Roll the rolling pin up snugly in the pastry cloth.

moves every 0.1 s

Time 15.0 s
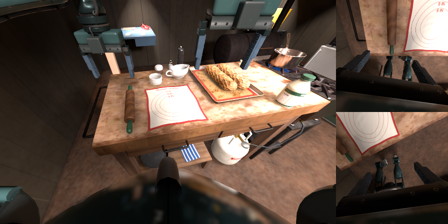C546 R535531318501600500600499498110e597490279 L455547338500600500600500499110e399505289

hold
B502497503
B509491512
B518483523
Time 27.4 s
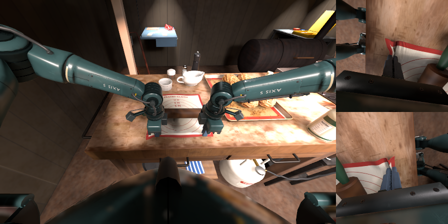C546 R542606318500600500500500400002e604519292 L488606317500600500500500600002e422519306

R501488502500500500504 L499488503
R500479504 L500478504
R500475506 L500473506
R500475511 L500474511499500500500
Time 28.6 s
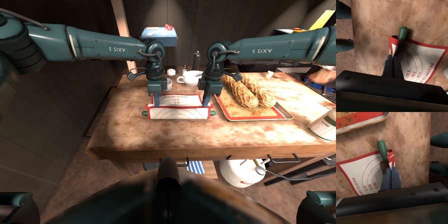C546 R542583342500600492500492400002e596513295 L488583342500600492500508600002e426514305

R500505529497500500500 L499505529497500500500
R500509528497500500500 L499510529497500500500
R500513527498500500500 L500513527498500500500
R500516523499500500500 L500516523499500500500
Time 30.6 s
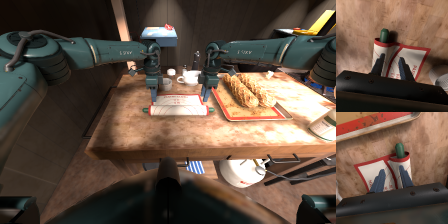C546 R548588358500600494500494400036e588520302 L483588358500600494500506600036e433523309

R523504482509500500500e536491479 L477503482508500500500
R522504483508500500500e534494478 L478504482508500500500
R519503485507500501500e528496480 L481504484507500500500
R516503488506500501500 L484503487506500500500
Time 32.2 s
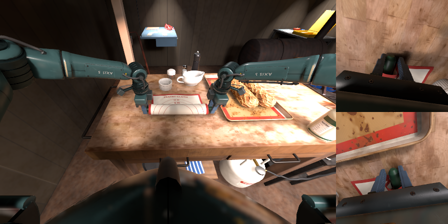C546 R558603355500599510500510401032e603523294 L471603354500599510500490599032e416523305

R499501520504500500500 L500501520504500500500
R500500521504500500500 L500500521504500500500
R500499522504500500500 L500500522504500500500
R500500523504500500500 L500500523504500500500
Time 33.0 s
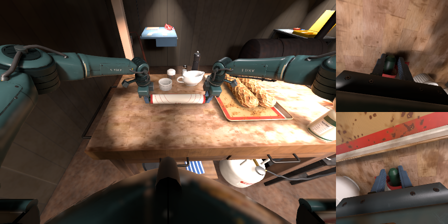C546 R558603376500597522500522403032e593528300 L471603376500597522500478597032e424528308

R500500529505500500500 L500500529505500500500
R500500528505500500500 L500499528505500500500
R499500525505500500500 L500500524505500500500
R499500521504500500500 L500500521504500500500
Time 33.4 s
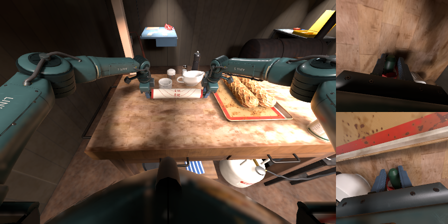C546 R558603388500596529500529404032e586532304 L471603387500596529500471596032e431532310

R500499516503500500500 L500500516503500500500
R500500511502500500500 L500500511
R500500506 L500500506501500500500
R500500502501500500500
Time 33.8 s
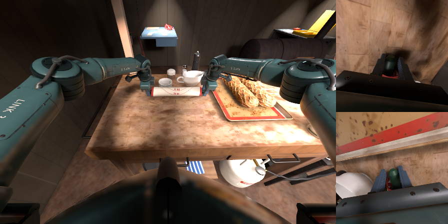C546 R558603392500595531500531405032e582534306 L471603391500595531500469595032e435535310

hold
hold
hold
R500492498500500500512 L500492498500500500512
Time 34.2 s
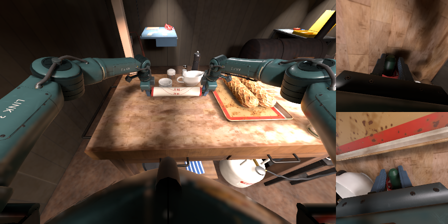C546 R558602392500595531500531405032e583534306 L471602391500595531500469595032e435535310

R500483495e506484496 L500483495
R501473490 L500474490
R501467485 L500467486
R501463478498500500500 L500462479499500500500e482469492
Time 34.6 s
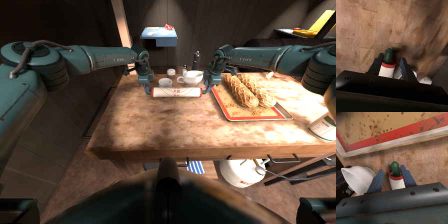C546 R558590386500595532500532405044e588525303 L471590386500595531500469595044e430527309

R501461472496500500500 L500461472497500500500e483466490
R501461469496500500500 L500462469496500500500e483471489
R502463470496500500500 L500464470496500500500
R502469474497500500500 L501469474496500500500
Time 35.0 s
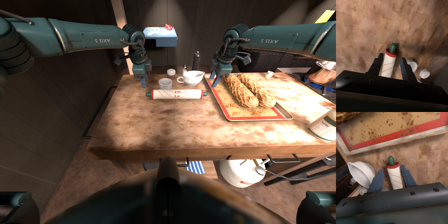C546 R559575375500596527500527404044e596514296 L471575375500596527500473596044e422514304

R501477480497500500500 L501476480
R501488489 L500487489
R500496497 L499496497499500500500
R499500500
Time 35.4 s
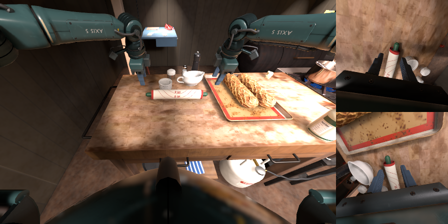C546 R559568369500597525500525403044e599511292 L471568369500597525500475597044e419510302

hold
hold
hold
hold
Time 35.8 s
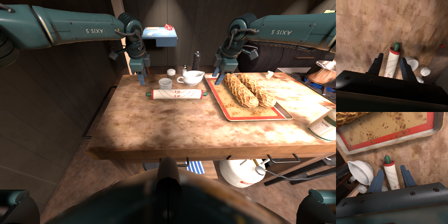C546 R559568369500597525500525403044e599511292 L471568369500597525500475597044e419510302

R500508504501500500494 L500508504501500500494
R500516508502500500500 L500517508
R500523511502500500493 L499523511502500500494
R500526513502500500500 L499526513503500500494
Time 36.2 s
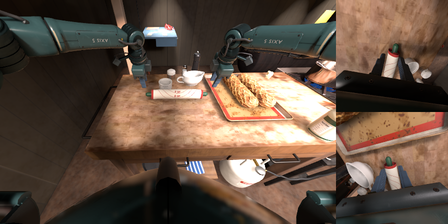C546 R559576373500596527500527404032e598514294 L471576373500596527500473596032e420513303

R500528514502500500500 L499527514
R500528514503500500500 L499528513502500500500
R500527513503500500500 L499527513503500500500
R500524511502500500500 L499525511503500500500
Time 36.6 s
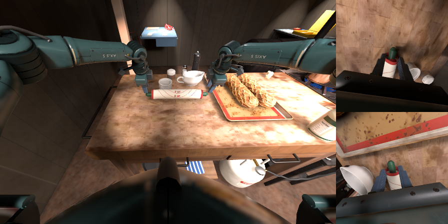C546 R559588379500595530500530405032e595520298 L471588379500595531500469595032e423520306

R499521509 L499521509
R500518508501500500500 L500518507
R500517507 L500517506
R500517506 L500517506
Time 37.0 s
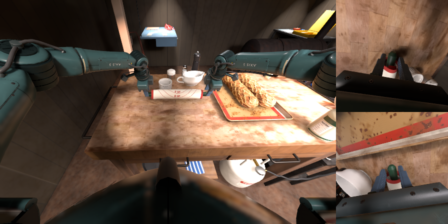C546 R559597382500595531500531405032e593526301 L471597382500595531500469595032e425526308

R500517506 L500517506
R500516506 L500516507
R499511508 L500511509
R499506510 L500505511
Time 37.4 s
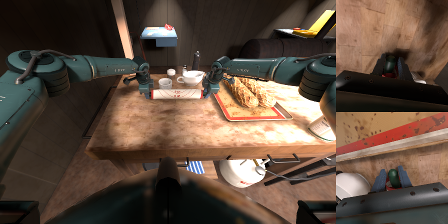C546 R559602386500595531500531405032e590530303 L471603385500595531500469595032e428531309

R500502512 L501501512
R501500513 L500500512
R500499512 L500500511
R500500510 L500500510
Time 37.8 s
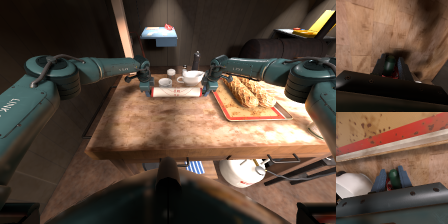C546 R559602391500595531500531405032e585533305 L471603391500595531500469595032e433534310

R500501506 L500500506
hold
hold
R500499500
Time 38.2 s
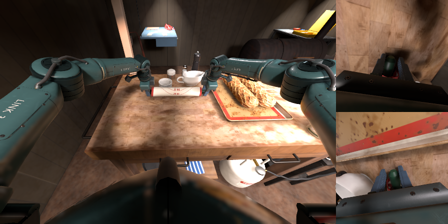C546 R559603392500595531500531405032e583534306 L471603392500595531500469595032e435535311

hold
hold
R500500500500500500512 L500500500500500500512
hold
hold
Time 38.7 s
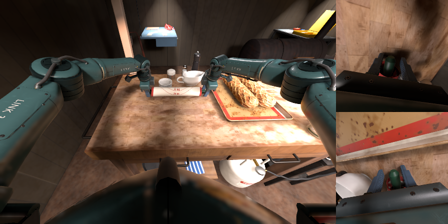C546 R559603392500595531500531405044e583534306 L471603392500595531500469595044e435535310

hold
R500500500
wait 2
R505497499 L496497499
R509493498 L491493498
R508487496 L491487496
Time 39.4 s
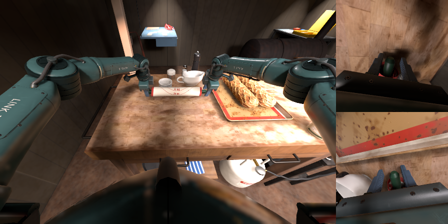C546 R561601391500595531500531405044e585533305 L469601391500595531500469595044e433534310

R505481493e510484495 L495481493
R504473490 L496472490
R503466486 L497466486e485473493
R503463479499500500500 L498463480499500500500
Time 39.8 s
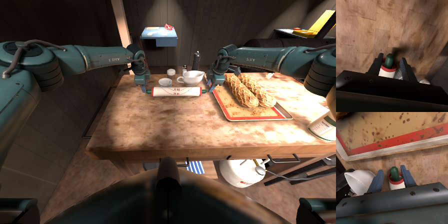C546 R562592388500595531500531405044e590525301 L467592388500595531500469595044e426525308

R503463473497500500500 L499464474497500500500
R503465471496500500500 L500465471496500500500
R503468471496500500500 L500467471496500500500
R502473475497500500500 L500473475496500500500
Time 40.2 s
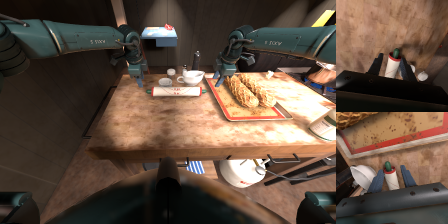C546 R564574375500596527500527404044e599515294 L467574374500596527500473596044e418513303

R501479480497500500500 L500479480
R500489489 L500489489
L500497497499500500500
R500501500
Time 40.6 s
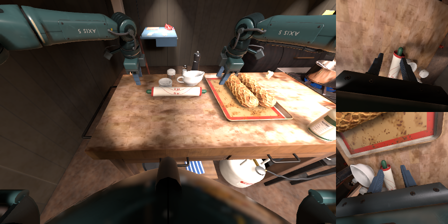C546 R564568369500597525500525403044e602512291 L466568369500597525500475597044e416510301

hold
hold
hold
hold
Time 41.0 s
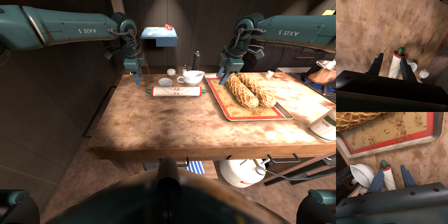C546 R564568369500597525500525403044e602512291 L467568369500597525500475597044e416510301

hold
hold
hold
hold
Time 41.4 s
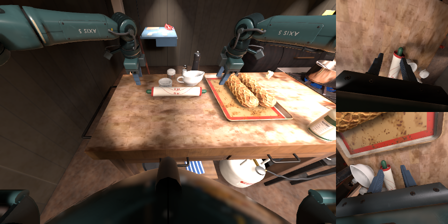C546 R564568369500597525500525403044e602512291 L467568369500597525500475597044e416510301

done
